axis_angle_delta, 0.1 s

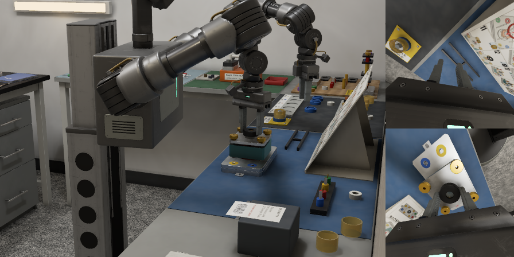R 392 -7 107, 0 0 -100, -90 44 0, 47. L 537 342 140, 0 0 -100, 46 -89 0, 32. Base. Camera 583 -1597 566, -22 94 -28, 97 23 0

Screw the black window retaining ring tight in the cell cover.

right position: 0.0 0.0 0.0; rotation: 0.00 0.00 -1.00 13.1; gripper: 4.1
left position: 0.0 0.0 0.0; rotation: 0.97 -0.10 0.20 0.1
base: 0.0 0.0 0.0
